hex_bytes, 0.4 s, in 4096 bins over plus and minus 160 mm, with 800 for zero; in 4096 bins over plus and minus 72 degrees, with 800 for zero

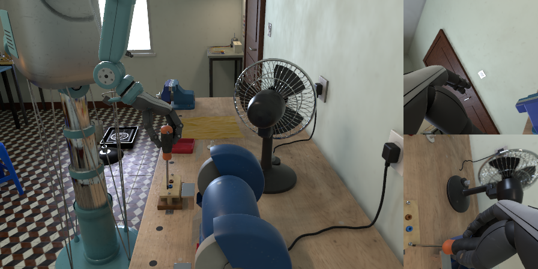R -104 367 789, 23 88 -41, 86 1 52, 22, tips 14 28 124, 21 64 125, 4 67 126. L -408 353 1714, 70 67 25, -50 71 -49, 96, tips 15 12 123, 21 -106 124, 4 -106 125. Base. Camera 577, -1 41 91, 100 2 0

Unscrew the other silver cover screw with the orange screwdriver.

7D083B816A4F813C4FED0800800800800800800800800800800800800800800800000800800800800800800800800800800800800
